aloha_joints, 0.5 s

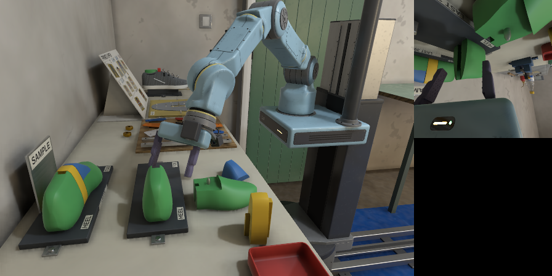R joints -44 60 5 61 -10 33 -22, 582 565 904, 32 41 -85, -86 51 -8, 72. Torso joints 517. Camera 622 1050 1162, -15 -92 -36, -99 16 1
[-0.775, 1.047, 0.081, 1.057, -0.172, 0.571, -0.384, 1.00, 0.517]

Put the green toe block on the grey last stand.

[-0.994, 1.042, -0.221, 1.072, -0.124, 0.589, 0.080, 1.00, 0.517]
